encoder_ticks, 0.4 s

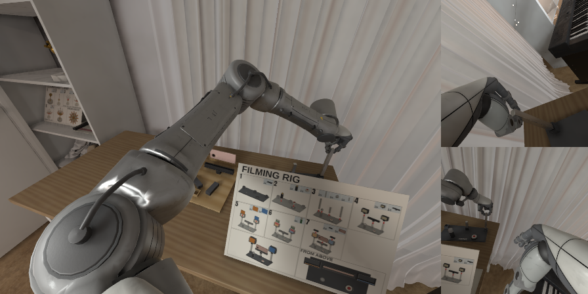R joints 69 57 -33 94 -101 83 -140, 649 -147 320, -10 28 -95, 98 21 -4, 104, tips 9 -10 133, 25 112 135, 7 113 135, -11 113 131. L joints 102 43 -117 74 88 -21 20, 878 171 178, 25 14 -96, -77 63 -10, 1, tips 16 -38 134, 21 -61 136, 7 -48 68, -11 -46 60. Torso joints 667. Base. Head 46 33. Camera 124 69 586, 58 61 -55, 72 -69 0
2838,2700,1670,3112,904,2988,450,104,9,-10,133,25,112,135,7,113,135,-11,113,131,3213,2535,720,2887,3047,1814,2280,1,16,-38,134,21,-61,136,7,-48,68,-11,-46,60,667,0,0,2048,2576,2421

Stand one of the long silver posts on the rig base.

2838,2700,1670,3112,904,2989,450,104,9,-10,133,25,112,135,7,113,135,-11,113,131,3211,2532,712,2887,3023,1818,2308,0,26,-56,127,21,-42,127,7,-48,68,-11,-46,60,667,0,0,2048,2575,2421
